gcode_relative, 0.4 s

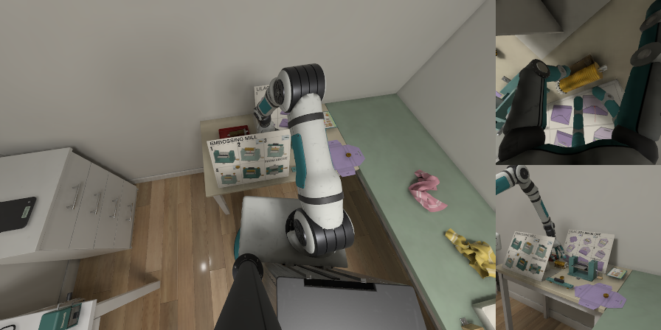R 625 103 74, 12 -21 -97, 97 24 7, 52, tips 0 -34 146, 112 -36 130, 20 27 146, -20 27 146, -113 -36 129. Base. Camera 5 192 921, 44 2 -90, 6 -100 0

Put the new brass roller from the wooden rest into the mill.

G91 G1 X15.3 Y0.6 Z-33.3 A0.0 B0.0 C0.0 S48.6
M100 (thumb) 0.0 1.8 -0.1
M100 (middle) -0.9 -2.3 -0.1
M100 (ring) 1.9 -2.3 0.1
